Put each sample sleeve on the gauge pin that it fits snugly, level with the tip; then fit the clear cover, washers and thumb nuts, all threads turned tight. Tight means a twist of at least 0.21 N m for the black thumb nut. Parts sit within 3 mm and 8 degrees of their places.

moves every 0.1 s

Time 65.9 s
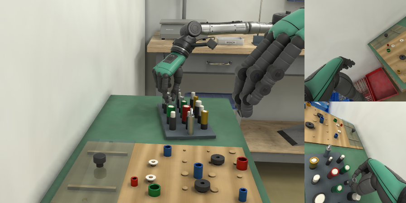C518 R511582507500600501427501431003t516534624i517558625m506545563r490543555l478542551e608533545 L540533347500600500600500499096t515512623i521394624m504394625r487393622l472396602e611533295

R500512500
hold
R501502500
hold
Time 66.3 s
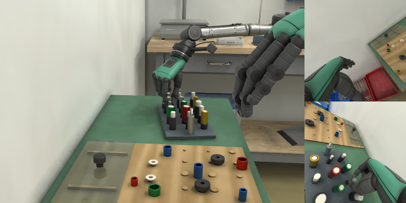C518 R511584507500600501427501431003t516534624i517558625m506545563r490543555l478542551e608533545 L540533347500600500600500499096t515512623i521394624m504394625r487393622l472396602e611533295

hold
R500500500500498500500t502511497i500490497
R500500500500497500500t501504499i500497499
R500499500500497500500t500499500i501500500
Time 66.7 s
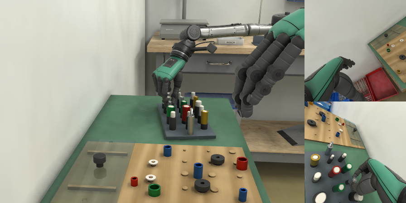C518 R511584507500600501429501430003t516534624i516559625m506545563r490543555l478542551e608533545 L540533347500600500600500499096t515512623i521394624m504394625r487393622l472396602e611533295

R500499500500497500500t500499500i501501500
R500497500t500498500i501501500
R500493500t500498500i500502500
R500485497t500494500i500506500m500500502r500499501l500499501e499493500
